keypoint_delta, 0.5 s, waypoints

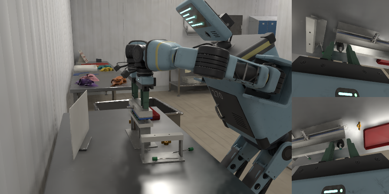R -56 261 1238, 0 100 1, -23 -1 97, 38. L -7 260 1034, 0 100 1, -24 -1 97, 38. Base. Camera 449, 0 22 98, 100 1 0

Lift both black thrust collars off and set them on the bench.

R500500501491500536508500462 L500500500509501463491500536 B500500500
